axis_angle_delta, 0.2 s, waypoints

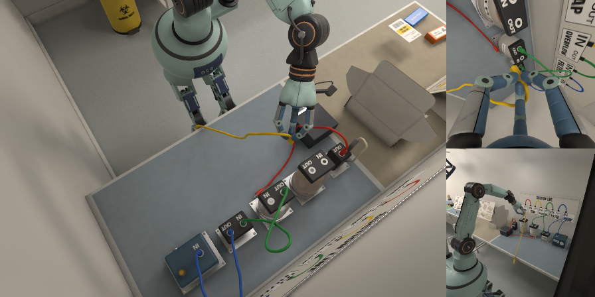R 593 -80 308, 45 -37 -81, 49 -65 57, 7, tips 0 -12 145, 9 3 146, -11 5 146. Base. Camera 785 -415 991, -35 22 -91, 57 82 -2

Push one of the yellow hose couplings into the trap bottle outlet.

position: 5.4 2.6 -1.0; rotation: -0.70 -0.17 0.70 7.2; gripper: 0.0; thumb: 0.0 0.1 -0.1; index: -0.7 -0.2 -0.4; middle: 0.7 -0.2 -0.3
base: 0.0 0.0 0.0
